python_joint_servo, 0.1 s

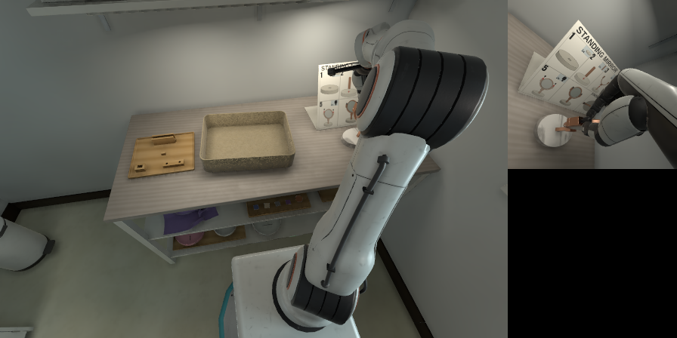R joints 29 19 90 -34 35 -6, 650 -388 1036, -10 -36 -93, 93 -36 4, 0, tips 22 52 176, 23 82 178, 9 64 89, -14 61 79, -31 59 73. Torso joints 468. Base. Camera 14 143 1526, 59 -10 -80, -16 -99 0
arm.servo_j([0.500, 0.329, 1.578, -0.598, 0.617, -0.109])
arm.gripper.move(0.000)
arm.move_thumb(0.022, 0.052, 0.176)
arm.move_index(0.023, 0.082, 0.178)
arm.move_middle(0.009, 0.064, 0.089)
arm.move_ring(-0.014, 0.061, 0.079)
arm.move_little(-0.031, 0.059, 0.073)
torso.move(0.468)
base.move(0.000, 0.000, 0.000)

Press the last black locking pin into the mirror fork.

arm.servo_j([0.461, 0.326, 1.607, -0.756, 0.623, 0.015])
arm.move_thumb(0.027, 0.082, 0.164)
arm.move_index(0.027, 0.053, 0.166)
arm.move_middle(0.009, 0.064, 0.090)
arm.move_ring(-0.015, 0.062, 0.079)
arm.move_little(-0.030, 0.059, 0.073)
